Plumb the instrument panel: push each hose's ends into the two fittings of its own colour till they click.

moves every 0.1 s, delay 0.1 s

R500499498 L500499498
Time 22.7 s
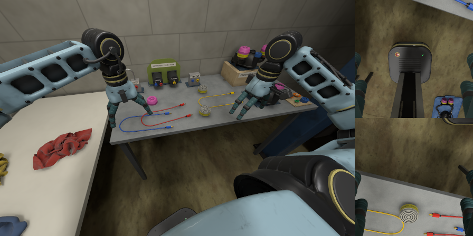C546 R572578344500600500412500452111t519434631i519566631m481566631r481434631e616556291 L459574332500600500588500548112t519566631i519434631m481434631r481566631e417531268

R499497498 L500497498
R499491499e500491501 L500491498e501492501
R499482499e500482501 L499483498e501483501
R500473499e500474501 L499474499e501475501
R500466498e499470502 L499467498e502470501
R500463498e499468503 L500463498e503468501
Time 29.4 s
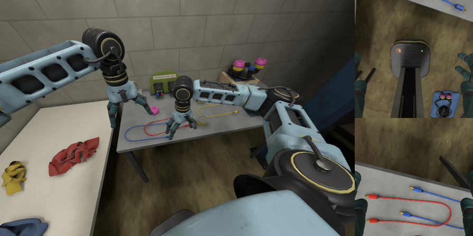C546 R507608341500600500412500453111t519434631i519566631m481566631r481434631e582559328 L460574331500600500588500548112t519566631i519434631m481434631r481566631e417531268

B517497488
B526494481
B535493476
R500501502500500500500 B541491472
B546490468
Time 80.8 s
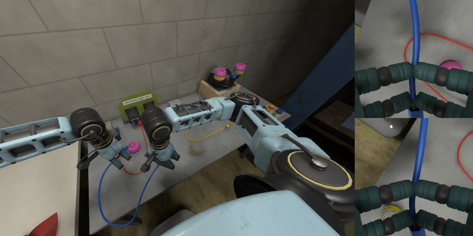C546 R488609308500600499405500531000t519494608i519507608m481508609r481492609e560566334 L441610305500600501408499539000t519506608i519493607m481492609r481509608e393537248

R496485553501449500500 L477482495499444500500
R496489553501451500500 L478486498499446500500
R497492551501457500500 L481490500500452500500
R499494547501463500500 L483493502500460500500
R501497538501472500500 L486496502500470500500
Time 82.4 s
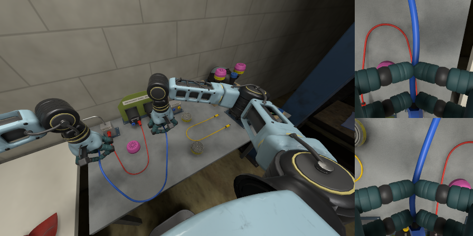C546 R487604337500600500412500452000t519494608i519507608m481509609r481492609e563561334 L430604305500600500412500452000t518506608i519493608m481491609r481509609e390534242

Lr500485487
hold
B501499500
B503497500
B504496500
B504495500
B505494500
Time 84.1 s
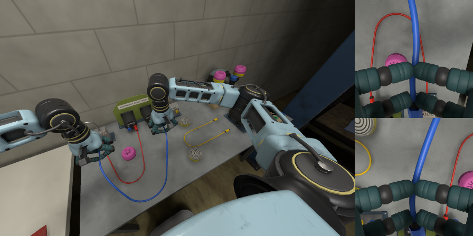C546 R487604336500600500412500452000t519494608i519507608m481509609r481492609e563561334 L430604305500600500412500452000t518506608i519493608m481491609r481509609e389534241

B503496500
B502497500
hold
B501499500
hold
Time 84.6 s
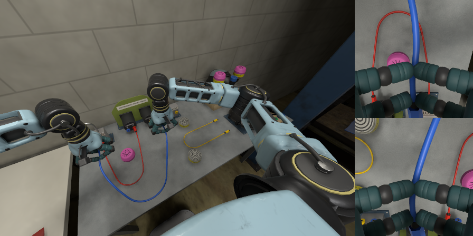C546 R487604336500600500412500452000t519494608i519507608m481509609r481492609e563561334 L430604305500600500412500452000t518506608i519493608m481491609r481509609e389534241

B502498500
B503496500
B504495500
B505495500
B506494500
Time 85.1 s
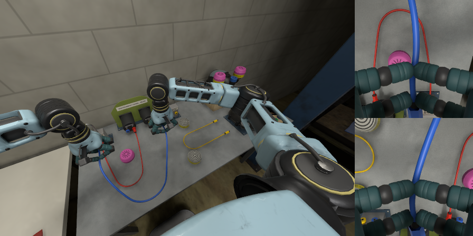C546 R487604337500600500412500452000t519494608i519507608m481509609r481492609e563561334 L430604306500600500412500452000t518506608i519493608m481491609r481509609e389534242

B506493500
B506492500
B507492500
B507492500
B507493500
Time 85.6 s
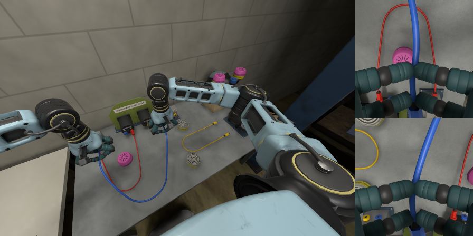C546 R487604337500600500412500452000t519494608i519507608m481509609r481492609e563561334 L430604305500600500412500452000t518506608i519493608m481491609r481509609e389534242

B506493501
B506493501
B505494500
B504495499
B504496500
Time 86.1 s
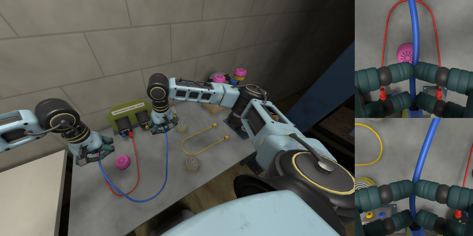C546 R487604336500600500412500452000t519494608i519507608m481509609r481492609e563561334 L430604305500600500412500452000t518506608i519493608m481491609r481509609e390534241

B503497500
hold
hold
B501499500
B502498500
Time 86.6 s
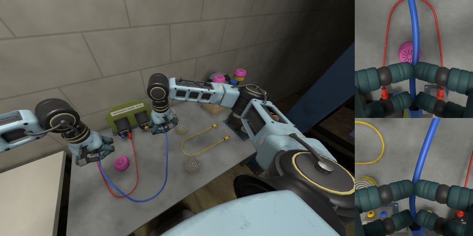C546 R487604337500600500412500452000t519494608i519507608m481509609r481492609e563561334 L430604305500600500412500452000t518506608i519493608m481491609r481509609e390534242

B503497500
B504496500
R501500500 B505494500
B505493500
B506493501
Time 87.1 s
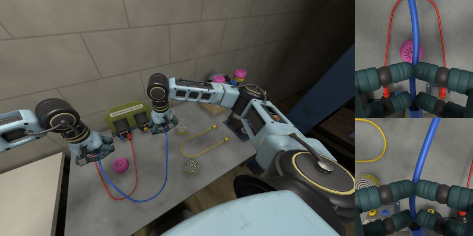C546 R487604337500600500412500452000t519494608i519507608m481509609r481492609e563561334 L430604305500600500412500452000t518506608i519493608m481491609r481509609e390534242

B506493500
B507493500
B507492500
B507492500
B506493500
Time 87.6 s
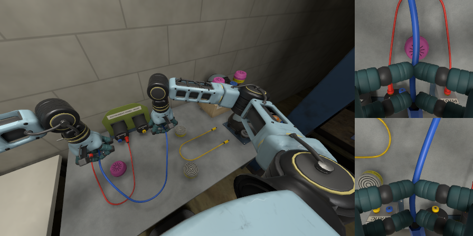C546 R487604337500600500412500452000t519494608i519507608m481509609r481492609e563561334 L430604305500600500412500452000t518506608i519493608m481491609r481509609e390534242

B506494500
B505494500
B504494500
B503496500
B503497500
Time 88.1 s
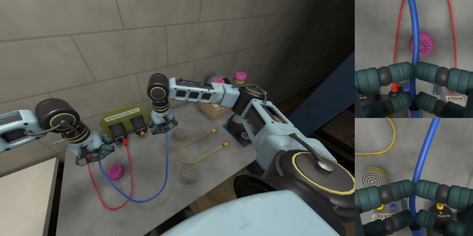C546 R487604337500600500412500452000t519494608i519507608m481509609r481492609e563561334 L430604305500600500412500452000t518506608i519493608m481491609r481509609e390534241

hold
hold
B501498500
B503496500
B505495500
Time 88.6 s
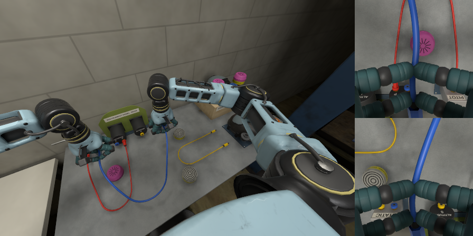C546 R487604337500600500412500452000t519494608i519507608m481509609r481492609e563561335 L430604306500600501412500452000t518506608i519493608m481491609r481509609e390534242

B506494500
B506493500
B505494500
B503496500
hold
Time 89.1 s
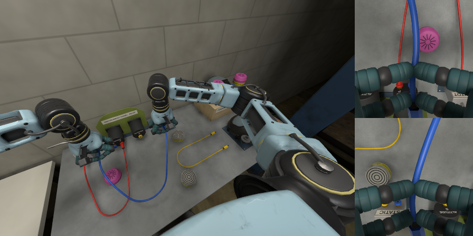C546 R487604336500600500412500452000t519494608i519507608m481509609r481492609e563561333 L430604305500600500412500452000t518506608i519493608m481491609r481509609e389534241

hold
hold
hold
L500500500
hold
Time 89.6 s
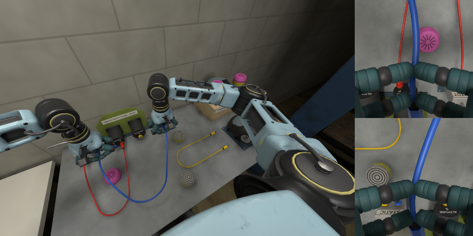C546 R487604337500600500412500452000t519494608i519507608m481509609r481492609e563561334 L430604306500600500412500452000t518506608i519493608m481491609r481509609e390534242

hold
hold
hold
R502502506500502500500 L498502504501501499500
R505508514501504500500 L495508509502502498500
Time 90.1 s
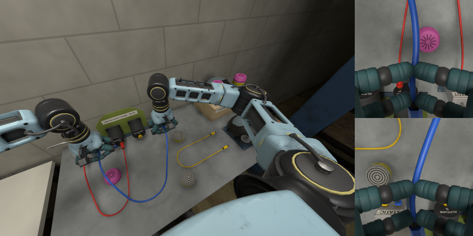C546 R487604337500600500412500453000t519494608i519507608m481509609r481492609e563561334 L430604306500600501412500453000t518506608i519493608m481491609r481509609e390534242

R508525522501508500500 L493524514503504497500
R511542526501511501500 L492542515503505497500
R511560526501512501500t500510492i500485487m500483485r500516485 L492559516503506497500t500490492i500515487m500517485r500484486
R510572525501511501500t500512489i500483483m500480481r500519481 L492571515504506497500t500488490i500517484m500519481r500481482
R507579523t500514487i500481480m500478477r500521478 L492577515504504497500t500486488i500519481m500521478r500479479
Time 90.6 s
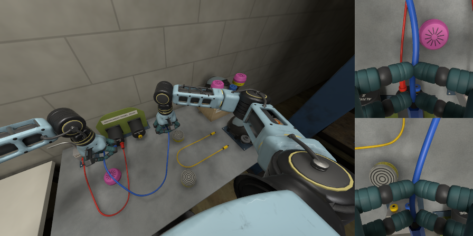C546 R490621347500600500407500464000t519494608i519507608m481509609r481492609e566567332 L427621312505600504409506458000t518506608i519493608m481491609r481509609e390543245

R504580522502504500500t500515485i500479476m500477473r500522474 L492579515504502497500t500485485i500521477m500523474r500478475
R501573519t500517483i500477473m500475470r500524471e487523495 L492572515504501497500t500484483i500523473m500524470r500476471
R499563517t500518481i500476469m500474466r500525467 L493563514504500497500t500482481i500524470m500525467r500475468
R498549513502500501500 L494549511504500497500e510527509
R498535510 L495536508504500497500
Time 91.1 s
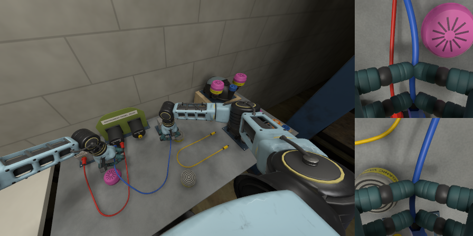C546 R491649355500600501405500468000t519494608i519507608m481508609r481492609e562576330 L424648318509599507409511460000t519506608i519493608m481491609r481508608e394558250

R499521505502500501500 L497521505m500525467
hold
Rt500517482i500477471m500475469r500524469
Rt500515485i500479476m500477474r500522474 Lt500484484i500522474m500524472r500477473
Rt500513488i500481481m500479479r500520479 Lt500486487i500520479m500522477r500479478
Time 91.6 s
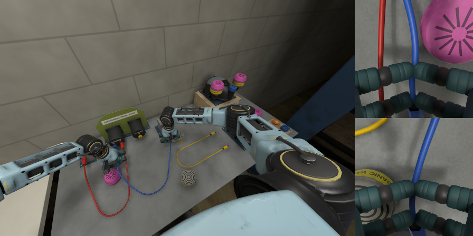C546 R490654356499600503405500468000t519494608i519507608m481509609r481492609e560578329 L423654320511599510409514461000t519506608i519493608m481491609r481508608e395562251

Rt500511491i500484485m500482483r500517484 Lt500488489i500517483m500519481r500482482
R500500500t500509493i500487489m500484487r500515487 L500500499501500501500t500490492i500514487m500516485r500485486
R499499502500501500500 L499501502502502501500t500491493i500513489m500515487r500486488
R497499504499503500500 L497502506503503502500
R496499506i500486488m500484486 L496501509503503501500
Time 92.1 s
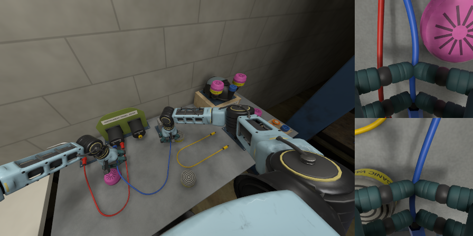C546 R490655357499600503405500469000t519494608i519507608m481509609r481492609e559578329 L423654321510599511408514462000t518506608i519493608m481491609r481509609e395562252

R495499508 L496500509
R495499509 L495500509
R495499510 L495499510
R493499511 L493499512
R492499514 L492499514
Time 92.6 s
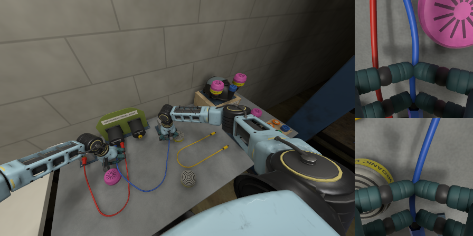C546 R488655361499600502404500470000t519494608i519507608m481509609r481492609e555578330 L420654325510599513408514464000t518506608i519493608m481491609r481509609e397563253

R491499516 L492499515
R491499518501500500500t500510492i500485487m500483485r500516485 L490499517t500490492i500515487m500517485r500484486
R491500518t500512489i500483483m500480481r500519481 L490499519t500488489i500517483m500519481r500481482
R491500518t500514487i500480479m500478477r500521477 L491500518t500486488i500519480m500521478r500479479
R491501516t500515485i500479476m500477473r500523474 L491501517t500485485i500521477m500523474r500478475
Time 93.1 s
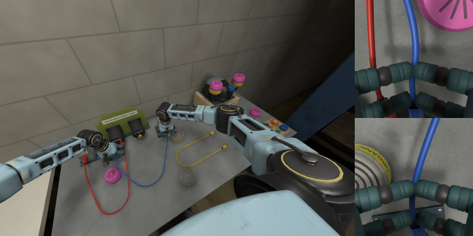C546 R484654368499600503404500470000t519494608i519507608m481509609r481491609e547579333 L417654332510599513408514464000t518506608i519493608m481491609r481509609e398566260

Rt500517483i500477473m500475470r500524470 Lt500484483i500523473m500525470r500476471
Rt500518480i500476468m500474465r500525466 Lt500482481i500524470m500526467r500475468
R493501512i500476469m500474466 L493501513
R497501506t500518481r500525467 L497501506m500525467
R500501501t500516483i500477473m500476470r500524470 L499500501
